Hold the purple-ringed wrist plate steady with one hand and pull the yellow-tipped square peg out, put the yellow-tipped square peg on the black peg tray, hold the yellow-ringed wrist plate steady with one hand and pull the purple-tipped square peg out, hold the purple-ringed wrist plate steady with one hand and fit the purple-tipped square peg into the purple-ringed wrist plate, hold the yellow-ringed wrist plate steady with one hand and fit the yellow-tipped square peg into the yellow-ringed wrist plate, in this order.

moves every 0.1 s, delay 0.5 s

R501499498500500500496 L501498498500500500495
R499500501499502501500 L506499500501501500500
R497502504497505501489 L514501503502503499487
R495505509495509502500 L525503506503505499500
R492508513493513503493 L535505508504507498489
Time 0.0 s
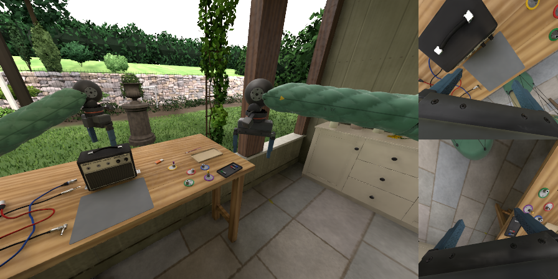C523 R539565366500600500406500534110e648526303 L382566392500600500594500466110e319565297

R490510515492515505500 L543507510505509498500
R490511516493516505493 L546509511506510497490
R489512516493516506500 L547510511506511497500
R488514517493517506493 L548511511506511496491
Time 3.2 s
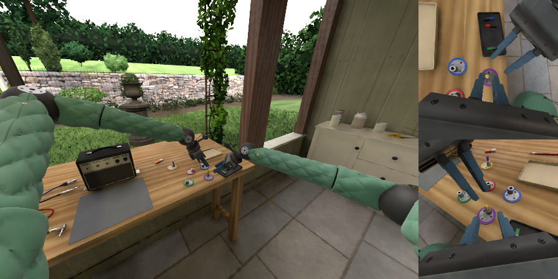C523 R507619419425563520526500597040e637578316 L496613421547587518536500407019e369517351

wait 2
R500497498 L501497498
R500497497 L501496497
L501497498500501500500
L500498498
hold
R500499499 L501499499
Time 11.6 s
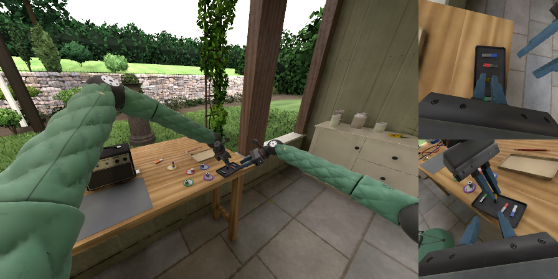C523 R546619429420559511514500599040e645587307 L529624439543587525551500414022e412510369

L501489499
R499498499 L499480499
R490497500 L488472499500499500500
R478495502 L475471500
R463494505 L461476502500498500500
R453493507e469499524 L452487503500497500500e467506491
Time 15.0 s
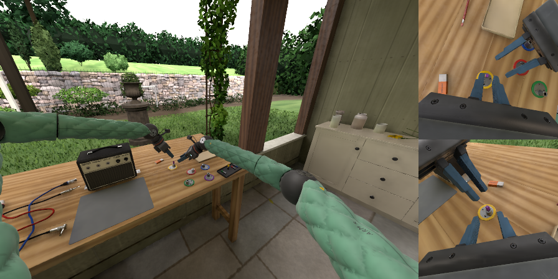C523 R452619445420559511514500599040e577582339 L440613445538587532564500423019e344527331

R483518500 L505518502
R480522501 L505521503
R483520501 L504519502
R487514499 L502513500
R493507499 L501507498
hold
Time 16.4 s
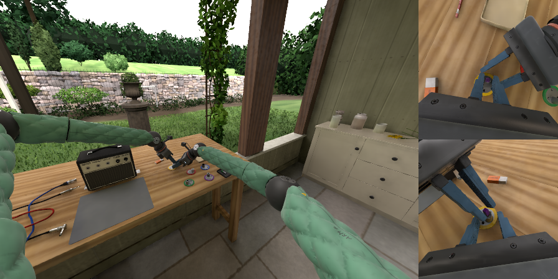C523 R442631446420559511514500599034e564589339 L442624447538587532564500423019e348528336

R501499498
R501501498 L500498498501499500481
hold
L500498498500500500500
hold
L501497499
L501493499
L501489499
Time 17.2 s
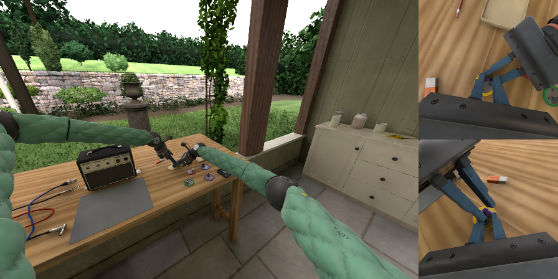C523 R442631446420558511514500599017e564589339 L442624447538587532565500424019e348528336

L501484499
L500482498
L500480498
R500499498 L500480498
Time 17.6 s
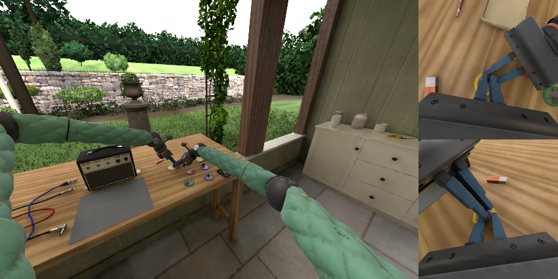C523 R442631446419558511514500599017e564589339 L442624447538587532565500424007e348529336

L501482499
R501498498500499499523 L500487498
R501497498 L500493498
R500497498500500500500
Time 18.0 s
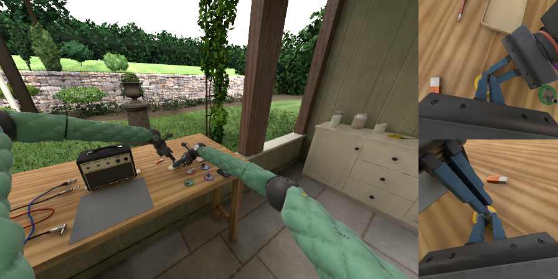C523 R442631446419558511514500599017e564589339 L442620447538587532565500424007e348527335

hold
hold
hold
hold
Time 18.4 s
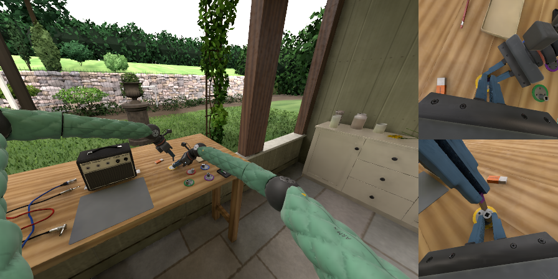C523 R442631446420559511513500599021e564589339 L442613447538587532565500424007e347526333

R506490498
R513480497
R523470497
R530467497 L502497497
R543475499500502499500 L510496494500501500500
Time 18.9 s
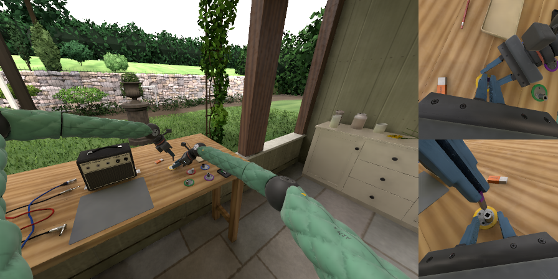C523 R442631446420559511513500599040e564589339 L442613447538587532565500424007e347526333

R550488499500503499500 L520494489500503500500
R555495495500503499500 L533492483500506500500
R555499489500503499500 L543491479500508500500
R553499482500503499500 L550492476500509500500
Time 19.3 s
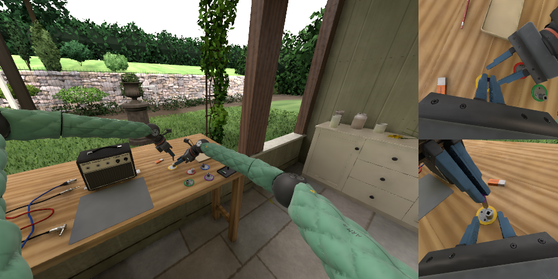C523 R448622445420559511514500599040e571586339 L442613447538587532565500424007e347526333

R549499477500502499500e544499486 L551494475500509500500
R547499473499502498500 L551497473500509500500
R545499470499502499500 L550499474500509499500
R542500468500502499500 L549501475500509499500
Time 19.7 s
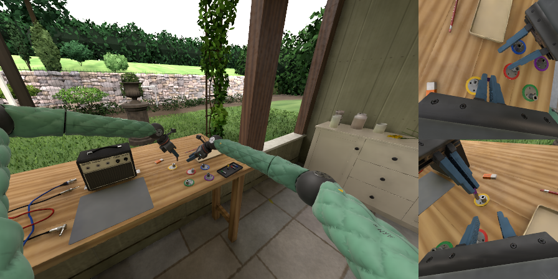C523 R469618444421560514518500598040e589582337 L452611442540587530560500420007e349524334

R539500468500502499500 L548503476500508500500
R531499471 L541503480500507500500
R524500476499501499500 L531503484500506500500
R516500482 L521503488500504499500
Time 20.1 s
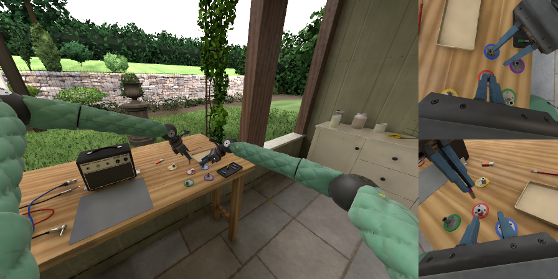C523 R489619435423562517522500598040e612580330 L473610432543587525549500413007e357517340

R511498488 L514501491500502499500
R505498493500500500500 L507500495500501500500
hold
L501498499
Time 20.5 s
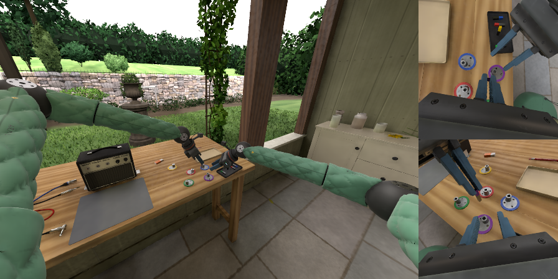C523 R504619423424562520525499597040e631578320 L491612423546587520539500408007e367513348

hold
hold
R501498499
L501498498
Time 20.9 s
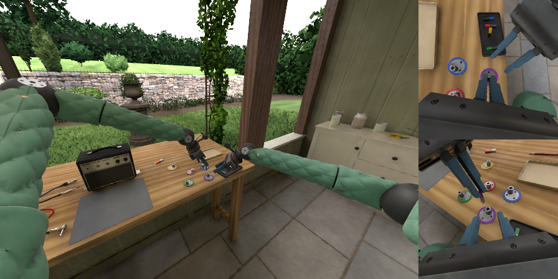C523 R508619419425563520526500597040e637578316 L496613421547587518536500407007e371512350

hold
R499500499 L501499499
R493506500 L503502500
R487514502 L505505501
R483520503 L505508501
R481522504 L504509500
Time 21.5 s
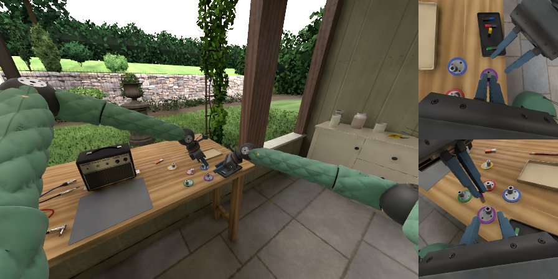C523 R508619419425563520525500597040e637578316 L496613421547587518536500407007e372512350

R484517502 L503507499
R491511501500501500500e487507507 L502504499
R497504499e492505504 L501501498
hold
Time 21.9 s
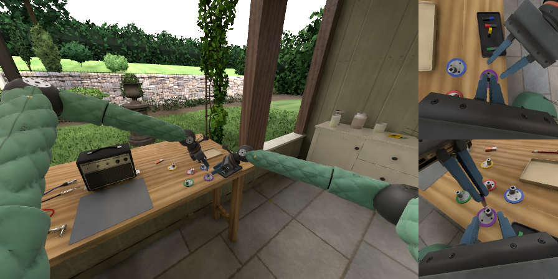C523 R504624420425563520525500597040e635579318 L497615421547587518536500407007e373512352

hold
R500498499500500500460
R500499499
hold
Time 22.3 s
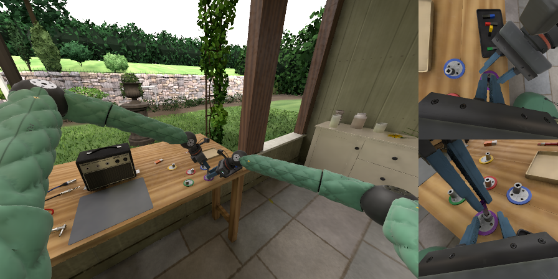C523 R498631421425563520526500597040e629583320 L498618422547587518536500407007e375513353

hold
hold
hold
hold
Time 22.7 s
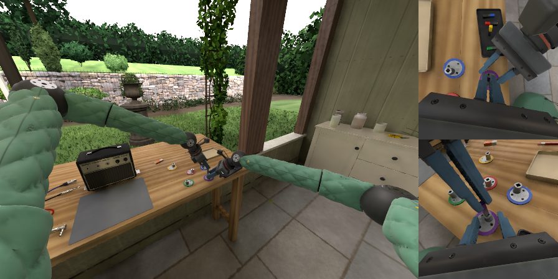C523 R498631421425563520526500597030e629583321 L498618422547587518536500407007e375513353

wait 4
L501499499
L501500499
L501502499
L501503498
L500503498
L500503498
L500504499
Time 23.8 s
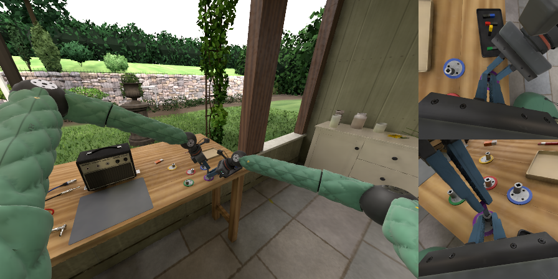C523 R498631421425563520526500597017e629583321 L498619422547587518536500407007e375513353

L501504499
L501504499
L500505499
L500505499
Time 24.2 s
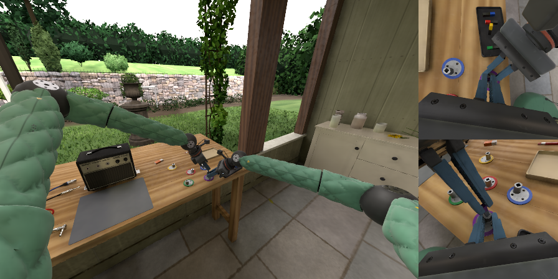C523 R498631421425563520526500597017e629583321 L498620422547586518536500407007e376514354

L500505499
L500506498
L500507498
L500507499
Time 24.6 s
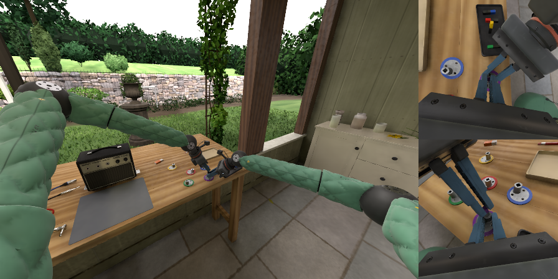C523 R498631421425563520526500597017e629583321 L499622422547587518536500407007e376514355

L500507499
hold
hold
L500500499
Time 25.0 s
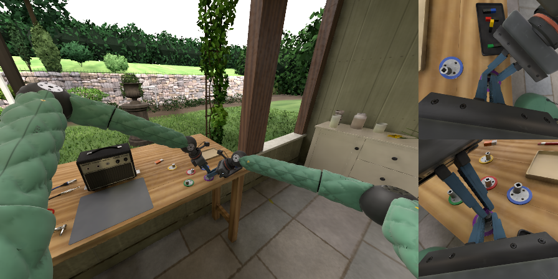C523 R498631421425563520526500597017e629583321 L499624422547586518536500407007e376515355

R500499499 L500497499
hold
hold
L501496498
hold
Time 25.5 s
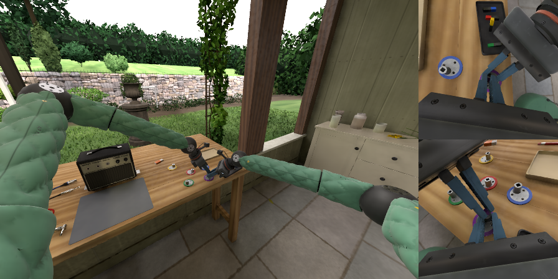C523 R498631421425563520526500597017e629583321 L499625422547586518536500407007e377516356

hold
R500498498 L500498498
hold
hold
hold
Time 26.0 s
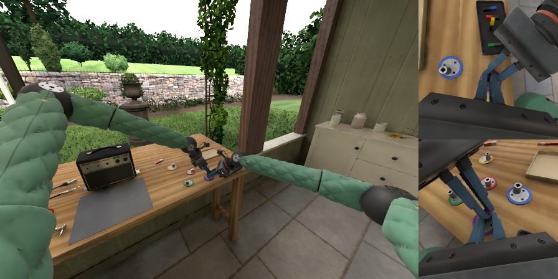C523 R498631421425563520526500597017e629583321 L498625422547587518536500407007e377515355

hold
R501498499500500500523 L501499499500500500511
hold
hold
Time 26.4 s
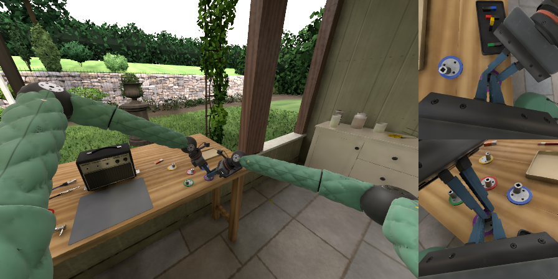C523 R498631421425563520526500597017e629583321 L498624422547587518536500407007e377515355

hold
R501497498 L500496498
R506490497 L500487498
R512480495501500500500 L503477500
R519468489501499500500 L513470504501498500500
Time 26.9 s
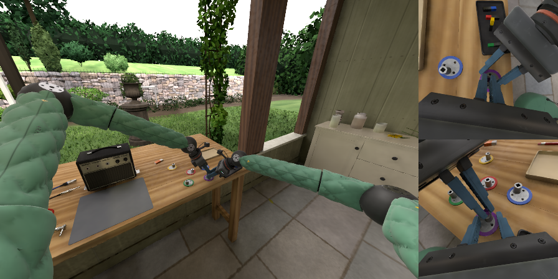C523 R498631421425563520526500597040e629583321 L499625422547586518536500407011e377515355

R523464480501497501500 L524469510501497500503
R523474466500495502500 L536477517500495501500
R518490456500493502500 L543489522500494501500
R514500457500493503500 L546496523500494500500
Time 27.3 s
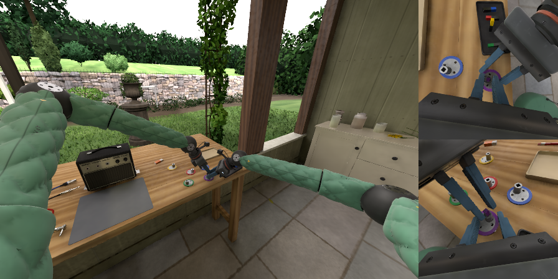C523 R499630420425563520526500597040e630582320 L498623421547587518536500407018e376515354

R510505466500494503500 L540499520500494500500
R506504476500495501500 L532501516501494500500
R503502484e504507495 L527501513501496500504
R502500492500499501500e500506499 L518500508501497500500
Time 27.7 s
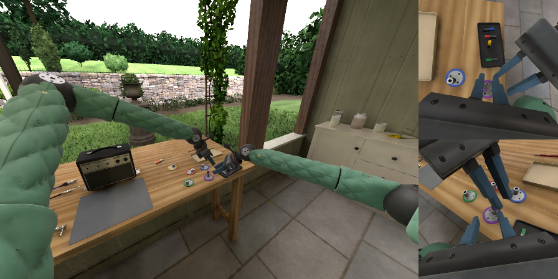C523 R508618413424562518522499597040e640578314 L507612426546587520540500408018e384508357

R501499496 L513500504
R500499498500499500500 L506499502
hold
L499498499
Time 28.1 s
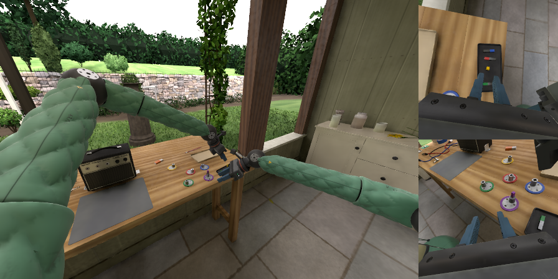C523 R512619398420559511514500599040e648582306 L524612435543587524548500412021e403505363

hold
R501498498 L501498498
hold
hold
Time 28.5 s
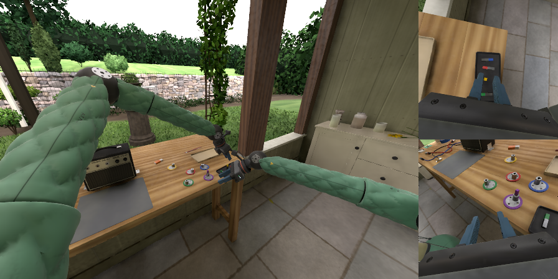C523 R512619396420559511513500599040e649582305 L530613438543587525550501414022e410504366

hold
L500506499
R500498499 L500515499500499499500
L500521499
